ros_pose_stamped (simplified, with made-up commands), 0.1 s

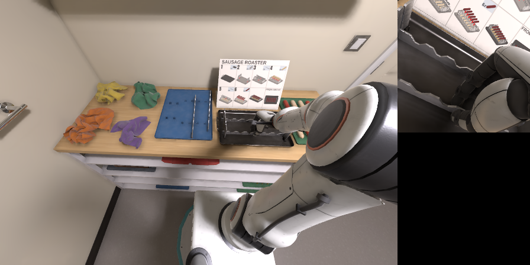R 519 -140 895, 2 5 -100, 100 -8 2, 4, tips 21 51 177, 33 75 178, 9 78 178, -14 61 79, -31 59 72. Base. Head 3 53. Camera 15 160 1535, 60 3 -80, 5 -100 0
pose: {position: {x: 0.5189, y: -0.1396, z: 0.8946}, orientation: {x: -0.735, y: -0.677, z: -0.023, w: 0.011}}
gripper: {position: 0.0041}
thumb: {thumb_x: 0.0209, thumb_y: 0.0511, thumb_z: 0.1768}
index: {index_x: 0.0333, index_y: 0.0754, index_z: 0.1784}
middle: {middle_x: 0.0087, middle_y: 0.0776, middle_z: 0.1778}
ring: {ring_x: -0.0142, ring_y: 0.0608, ring_z: 0.0792}
little: {little_x: -0.0311, little_y: 0.0595, little_z: 0.0720}
base: {forward: 0.0000, left: 0.0000, turn_left: 0.000}
head: {pan: 0.051, tilt: 0.926}

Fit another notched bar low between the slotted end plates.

pose: {position: {x: 0.5193, y: -0.1396, z: 0.9153}, orientation: {x: -0.736, y: -0.677, z: -0.023, w: 0.011}}
gripper: {position: 0.0244}
thumb: {thumb_x: 0.0209, thumb_y: 0.0411, thumb_z: 0.1768}
index: {index_x: 0.0338, index_y: 0.0924, index_z: 0.1798}
middle: {middle_x: 0.0088, middle_y: 0.0892, middle_z: 0.1778}
ring: {ring_x: -0.0142, ring_y: 0.0588, ring_z: 0.0842}
little: {little_x: -0.0306, little_y: 0.0575, little_z: 0.0765}
base: {forward: 0.0000, left: -0.0002, turn_left: 0.000}
